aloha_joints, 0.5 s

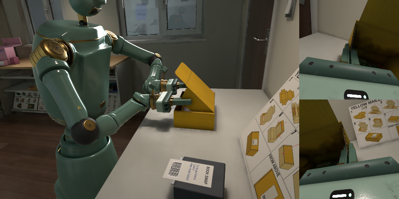R joints 52 29 -73 110 -23 -90 116, 607 -110 118, 100 -5 7, -5 -100 -4, 2. L joints 75 31 -100 111 -2 -109 140, 604 110 115, 100 4 5, 4 -100 5, 2. Torso joints 201. Base. Camera 672 -885 440, -26 89 -37, 96 26 -6
[1.311, 0.539, -1.741, 1.944, -0.031, -1.900, 2.452, 0.02, 0.913, 0.504, -1.268, 1.925, -0.395, -1.568, 2.022, 0.02, 0.201, 0.000, 0.000, 0.000]

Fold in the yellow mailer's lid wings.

[1.305, 0.536, -1.722, 1.942, -0.001, -1.919, 2.439, 0.16, 0.905, 0.505, -1.259, 1.931, -0.378, -1.573, 2.023, 0.00, 0.200, 0.000, 0.000, 0.000]
